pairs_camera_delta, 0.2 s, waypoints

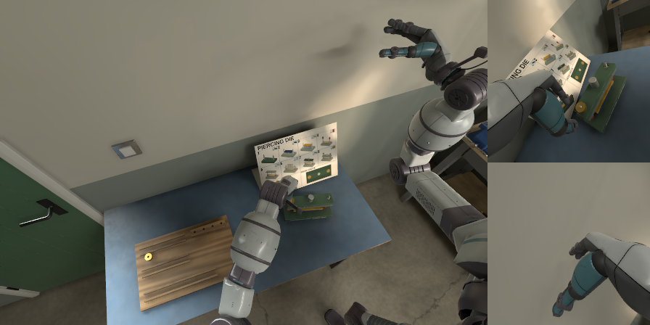R 426 -362 724, -91 -33 25, 41 -80 45, 119, tips 21 -14 152, 30 130 154, 6 130 155. L 184 151 1080, 3 55 84, -48 74 -47, 25, tips 21 -27 153, 22 -90 155, 9 -55 93. Base. Camera 1156, -3 -55 -83

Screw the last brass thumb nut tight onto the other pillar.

R: position x=-1 y=+0 z=-1 rotation rx=+0.0 ry=-0.4 rz=-0.5 thumb thumb_x=+0 thumb_y=+0 thumb_z=+0 index index_x=+0 index_y=+0 index_z=+0 middle middle_x=+0 middle_y=+0 middle_z=+0 | L: position x=-75 y=+26 z=-6 rotation rx=-0.5 ry=-9.4 rz=-14.5 grip=-1 thumb thumb_x=+0 thumb_y=+0 thumb_z=+0 index index_x=-1 index_y=+0 index_z=+0 middle middle_x=+0 middle_y=+0 middle_z=+0 | base forward=+0 left=+0 turn_left=+0.0
